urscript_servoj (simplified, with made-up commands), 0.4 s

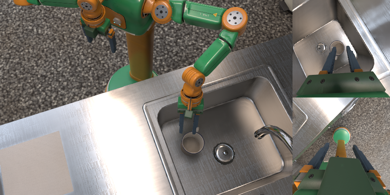R joints 119 3 -77 103 -58 96 -75, 227 28 1082, 0 0 -100, 0 -100 0, 80. L joints 44 107 -60 123 -113 54 51, 331 407 939, 41 22 -88, 35 -93 -7, 33. Torso joints 809. Camera 626 392 1925, -32 -16 -93, -44 90 0
right: servoj([2.0758, 0.0509, -1.3395, 1.7984, -1.0181, 1.6804, -1.3030])
right: rq_move(0)
left: servoj([0.7700, 1.8611, -1.0480, 2.1479, -1.9735, 0.9472, 0.8878])
left: rq_move(148)
set_torso([0.809])

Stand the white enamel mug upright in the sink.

halt
